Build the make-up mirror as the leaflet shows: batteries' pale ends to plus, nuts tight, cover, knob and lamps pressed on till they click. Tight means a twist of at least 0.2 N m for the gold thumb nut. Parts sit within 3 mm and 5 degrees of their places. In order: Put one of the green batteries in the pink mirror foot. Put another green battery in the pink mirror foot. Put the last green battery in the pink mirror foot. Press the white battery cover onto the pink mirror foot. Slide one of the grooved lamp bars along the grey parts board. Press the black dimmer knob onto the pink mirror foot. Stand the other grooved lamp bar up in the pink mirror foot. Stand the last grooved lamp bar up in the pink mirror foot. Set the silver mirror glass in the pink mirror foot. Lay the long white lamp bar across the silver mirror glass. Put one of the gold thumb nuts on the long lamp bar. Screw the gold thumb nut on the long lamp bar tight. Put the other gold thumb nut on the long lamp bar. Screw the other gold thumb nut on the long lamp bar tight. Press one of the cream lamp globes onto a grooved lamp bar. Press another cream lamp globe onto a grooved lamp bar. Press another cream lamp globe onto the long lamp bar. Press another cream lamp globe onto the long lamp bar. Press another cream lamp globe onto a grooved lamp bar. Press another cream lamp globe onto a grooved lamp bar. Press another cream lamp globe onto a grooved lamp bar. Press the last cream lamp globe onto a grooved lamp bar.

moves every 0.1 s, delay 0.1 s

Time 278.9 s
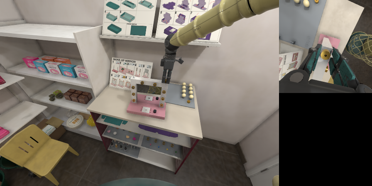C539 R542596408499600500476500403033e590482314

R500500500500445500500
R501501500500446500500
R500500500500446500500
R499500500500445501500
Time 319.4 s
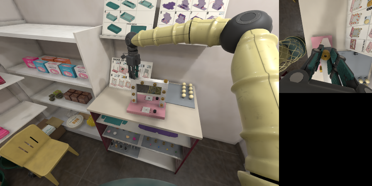C539 R487597422499600499567501574022e576516345

R499498500500549500500
R499498500500552499500
R499498500500554499500
R499498500500555500500
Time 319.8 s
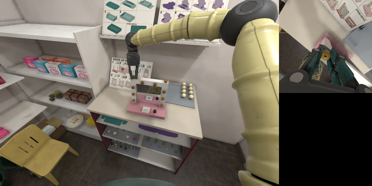C539 R487597422498600499598502518022e572510342

R499498500500555500500
R499498500500555499500
R499498500500555499500e475479487
R499498499500555499500
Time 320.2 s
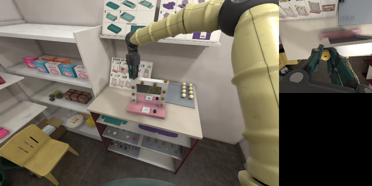C539 R487597422499600499573501431022e565502338

R499498499500555499500
R499498499499555499500
R499499499499554499500e469485487
R499499499500553499500
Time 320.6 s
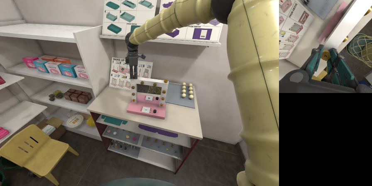C539 R487597422498600499498499400022e554494332

R499498499500536499500
R499498499500514499500
hold
hold
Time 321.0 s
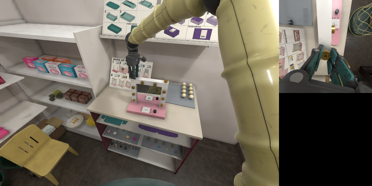C539 R487597422499600500447499415022e545490328

R499499499500476500511e521509509
R499499499500453500500e549524522
R499498500500445501500
R502500501500444501500
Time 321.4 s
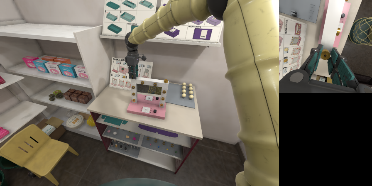C539 R488596422500600500468500405026e555495333

R499500500500444501500
R498500499500445501500
R501500500500446500500
R502501500500446500500
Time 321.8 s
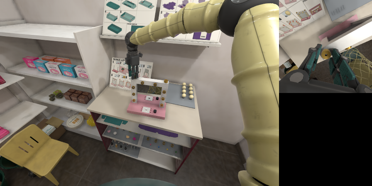C539 R487596422499600500559500419033e567504339

R500500500500445501500
R499500500500445501500
R499500500500449500500e509513506
R500500500501453500500
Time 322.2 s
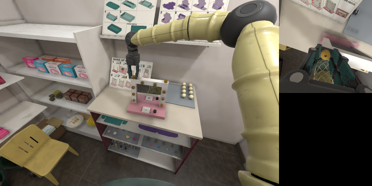C539 R487596422499600499599501489033e575513343

R499499499501452500500
R500500499500450500500
R500501500500449500500
R500501501500448501500
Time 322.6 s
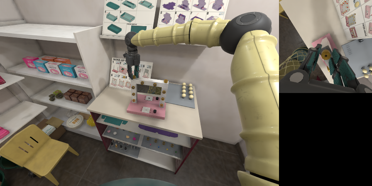C539 R487596422499600500581501559033e579519346

R500500500500447500500
R500500500500448500500
R500500500500448500500
R500501500500448500500
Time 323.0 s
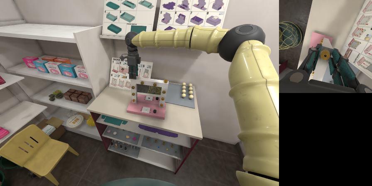C539 R487596422499600500515501599033e582526349

R500500500500448500500
R499500499500448500500
R499499499500447500500
R499500500500447500500
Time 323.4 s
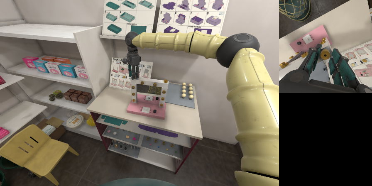C539 R487596422499600499440500580033e584533351

R500500500500448500500
R500500500500448500500
R500500500500448501500
R500500500501448501500
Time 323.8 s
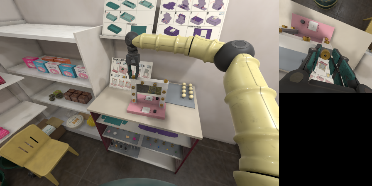C539 R487596422499600499401499512033e585538353

R500500500501449500500
R500500499500466500500
R499500499500488500487
R499500500500515500500
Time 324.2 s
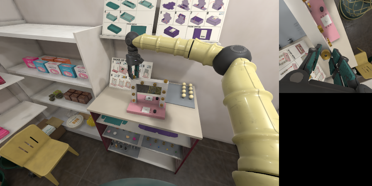C539 R487596422499600500414499450033e587543353

R499500500500539499500
R500500500500550499500
R500500500500553500500
R500500500500553500497
